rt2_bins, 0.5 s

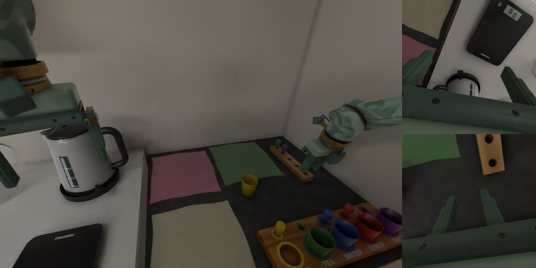R 373 -563 985, 24 -7 -97, -25 -97 0, 37. L 453 57 1183, 0 0 -100, 0 100 0, 110. Base. Head -28 30. Camera 160 -43 1363, 76 -41 -50, -47 -88 0

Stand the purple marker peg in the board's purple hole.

0 186 90 128 127 123 128 163 128 128 128 128 128 128 0 128 128 128 128 128
